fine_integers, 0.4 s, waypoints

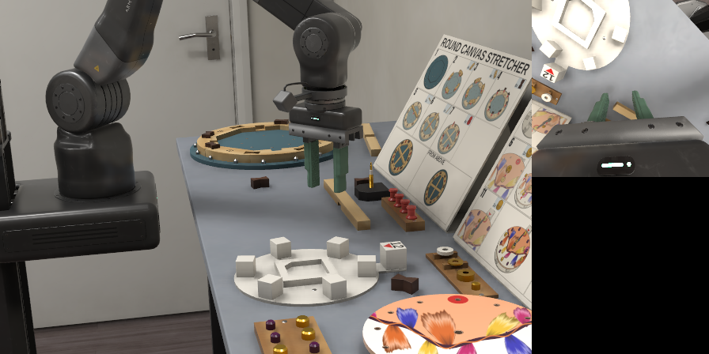R 436 -348 97, 0 1 -100, -64 77 1, 42. Base. Camera 161 -1666 488, 13 95 -27, 99 -15 -5
43641,-34839,9677,10747,-29509,-96,4195,0,0,0

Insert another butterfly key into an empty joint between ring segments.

47173,-49198,9592,11793,-29056,-71,4195,-9,-4,-3
